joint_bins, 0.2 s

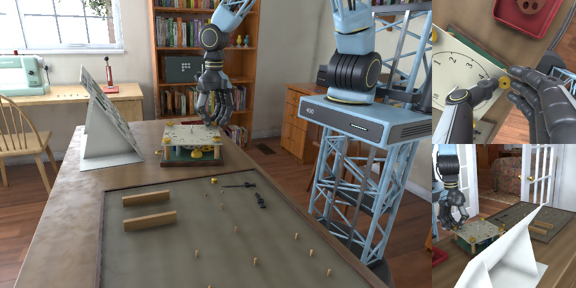R joints -12 24 -41 129 26 36 120, 490 -195 101, 0 0 -100, -98 -19 0, 21, tips 0 -22 176, 30 17 176, 0 22 178, -30 17 177. Torso joints 475. Base. Camera 912 663 396, -42 -83 -38, -89 45 2

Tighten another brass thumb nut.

121 131 120 128 135 130 158 37 128 124 129 128 128 128 128 132 129 128 128 128 128 128 128 128
